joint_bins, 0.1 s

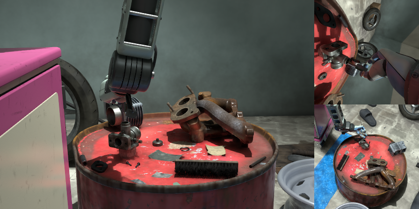R joints 48 69 13 118 -55 -58 -90, 804 -289 429, 82 -33 -48, 33 94 -9, 4, tips 13 29 104, 13 52 105, 6 38 53, -9 35 47, -18 35 43. Camera -194 -415 678, 97 4 -25, 3 -100 -3

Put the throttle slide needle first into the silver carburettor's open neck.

128 131 127 126 128 127 127 0 128 128 128 128 128 128 128 128 128 128 128 128 128 128 128
